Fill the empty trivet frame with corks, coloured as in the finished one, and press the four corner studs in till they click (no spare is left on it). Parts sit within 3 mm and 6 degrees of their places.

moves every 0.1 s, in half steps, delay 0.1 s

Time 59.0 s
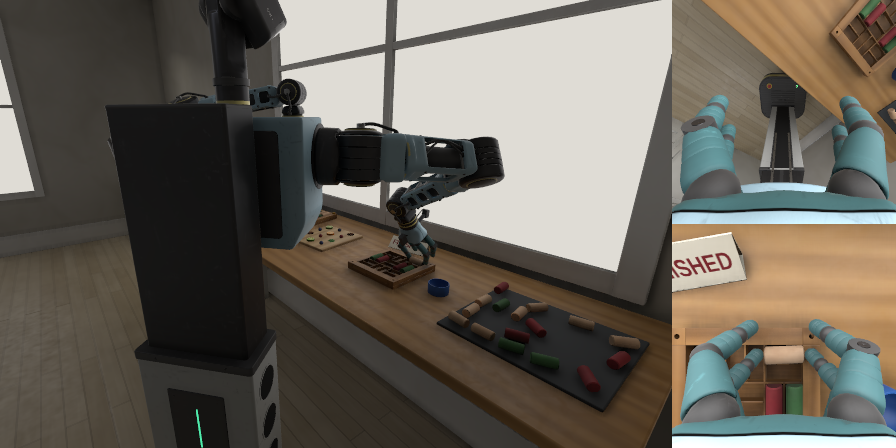C517 R568608517538587532565500424054t519465631i519535631m481534631r481466631e575524438 L470540498500600500598500480111t519566631i519434631m481434631r481566631e395499503

Rr500498500
hold
Rm500501500
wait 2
R498484499
R501468496
R511450483
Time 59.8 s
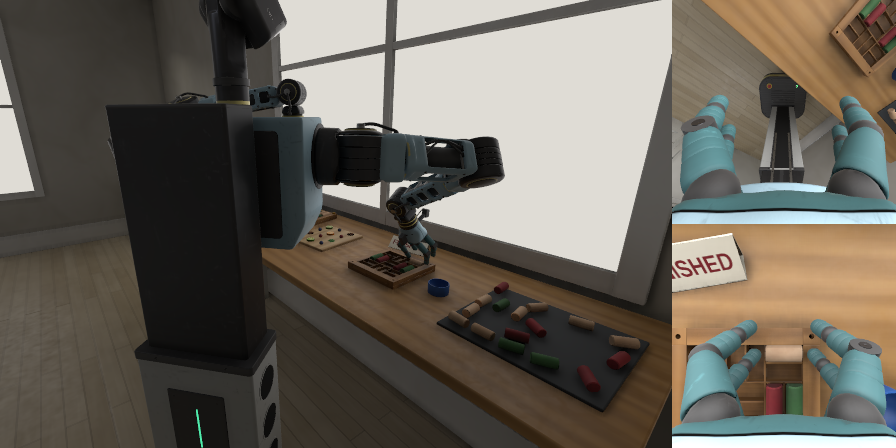C517 R568606517538587532565500424055t519464631i519535631m481536631r481465631e576524437 L470540498500600500598500480111t519566631i519434631m481434631r481566631e395499503

R526442467500498500500
R551448443500496500500
R571462424500496500500
R582478409500496500500
R586488405498494499500
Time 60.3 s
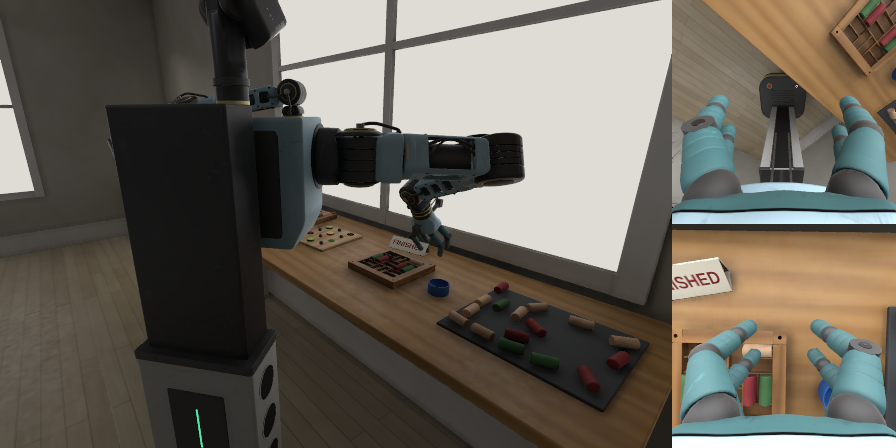C517 R577597507537587533566501425055t519464631i519535631m481536631r481464631e579521423 L470540498500600500598500480111t519566631i519434631m481434631r481566631e395499503

R586494405498494499500
R586496405498494499500
R586498405
R589498404500496500500e472506398
R589498404501496498500
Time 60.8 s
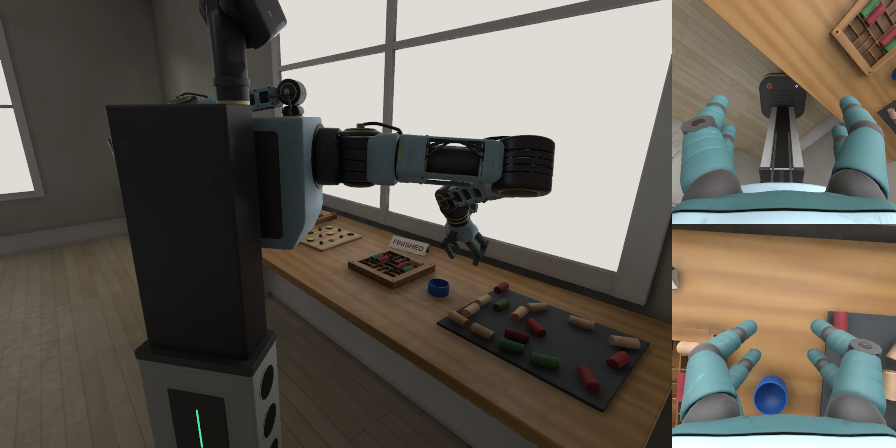C517 R596596486536587535569500428055t519464631i519535631m481536631r481464631e578521398 L470540498500600500598500480111t519566631i519434631m481434631r481566631e395499503

R587498406501494498500
R586500405500494500500
R587498403498494499500
R587498403e472498451
R587498403498496499500e474500458
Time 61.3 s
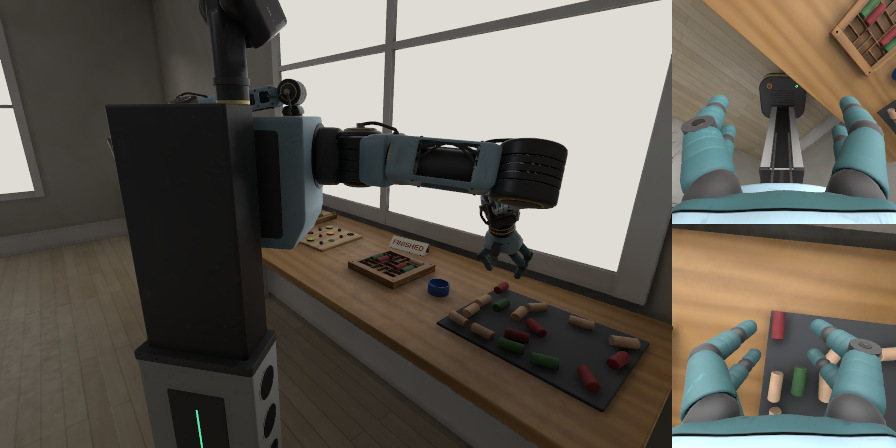C517 R615596466534587536573500431055t519464631i519536631m481536631r481464631e571521380 L470540498500600500598500480111t519566631i519434631m481434631r481566631e395499503

R589498404500494500500e480504470
R589498404
R587502406501494498500
R585508406500494497500
R575520416e500520503
